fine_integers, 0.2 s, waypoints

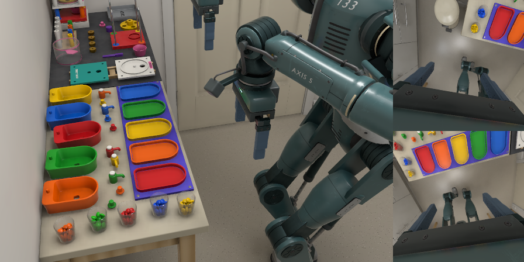R 407 -84 323, 0 0 -100, 0 -100 0, 110. L 389 240 260, 0 0 -100, 0 -100 0, 110. Base. Camera 636 864 801, -17 -76 -63, -98 22 0
40730,-8429,32279,31400,-7,21,11000,38904,24039,25971,31403,6,16,11000,0,0,0

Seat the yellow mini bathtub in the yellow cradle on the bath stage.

40795,-8508,32248,31414,-8,2,11000,38964,23966,25973,31416,7,-4,11000,2666,-2643,13
